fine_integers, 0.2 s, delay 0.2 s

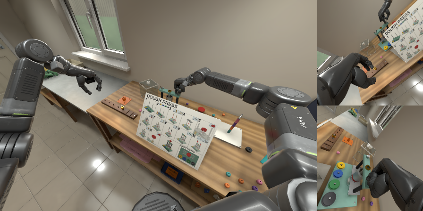R 626 -298 212, 16 7 -98, 90 40 18, 0, tips 21 44 81, 18 46 124, 6 43 74, -10 40 66, -22 38 60. L 586 175 338, 0 0 -100, -58 82 0, 27, tips 15 -26 125, 24 -68 125, 6 -68 125, -10 -40 66, -21 -39 59. Base. Head -15 42. Camera 76 -22 640, 71 -19 -68, -26 -97 0
62556,-29829,21211,16497,25492,2245,0,2103,4415,8053,1751,4594,12391,636,4346,7413,-1007,4003,6614,-2227,3827,6003,58638,17527,33831,-9492,29932,-34,2701,1453,-2592,12488,2364,-6755,12538,592,-6832,12491,-1017,-4003,6600,-2123,-3930,5928,0,0,0,-2615,7343

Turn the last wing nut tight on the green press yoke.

64033,-31103,20947,16504,25485,2261,0,2054,4407,7983,1697,4827,12489,620,4402,7432,-1009,4003,6604,-2225,3828,5994,58731,17548,33793,-9493,29938,-27,2694,1459,-2601,12489,2366,-6749,12540,589,-6838,12488,-1025,-3995,6598,-2153,-3932,5861,13,3,1,-2608,7342
